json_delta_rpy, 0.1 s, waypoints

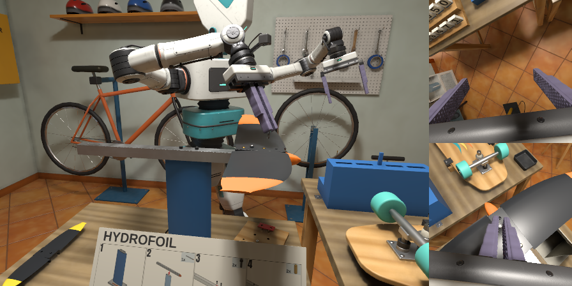R 589 -231 451, 57 1 -82, 2 -100 0, 9. L 457 392 483, 34 8 -94, -80 -50 -33, 128. Base. Camera 1020 -719 588, -77 57 -27, 59 81 1

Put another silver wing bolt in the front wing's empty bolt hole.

{"right": {"position": {"x": 25.7, "y": 1.0, "z": -14.3}, "rotation": {"roll": 0.0, "pitch": 0.0, "yaw": -0.9}, "grip": 0.00}, "left": {"position": {"x": 0.7, "y": -0.3, "z": -0.4}, "rotation": {"roll": -0.3, "pitch": 0.4, "yaw": -0.5}}, "base": {"forward": -0.1, "left": 0.0, "turn_left": 0.0}}
